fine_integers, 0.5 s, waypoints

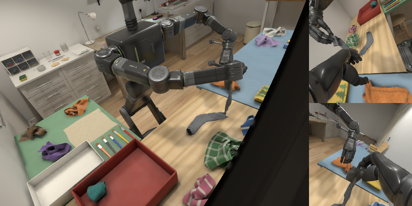R 469 218 1063, -31 33 -89, -10 92 37, 0, tips 17 45 122, 21 60 125, 4 57 124, -13 54 122, -28 56 109. L 347 350 968, 3 -7 -100, -40 91 -7, 60, tips 15 -9 124, 21 -84 125, 4 -84 125, -13 -85 122, -28 -87 109. Base. Camera 843 -561 1619, -63 44 -64, 68 72 -17
46875,21760,106259,2188,-27948,-5156,0,1663,4514,12193,2129,5962,12534,379,5651,12380,-1280,5382,12183,-2803,5572,10922,34749,34993,96772,-6465,30591,-1110,6003,1511,-912,12421,2101,-8407,12530,391,-8425,12540,-1268,-8533,12188,-2800,-8692,10904,0,0,0

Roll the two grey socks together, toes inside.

48290,22718,104334,2186,-27949,-5158,0,1694,5240,11888,2038,5168,12265,393,5498,12311,-1281,5440,12183,-2790,5636,10922,34733,34992,96777,-6459,30583,-1112,6000,1510,-924,12423,2103,-8387,12530,390,-8406,12537,-1272,-8513,12187,-2796,-8676,10907,-10,2,-2
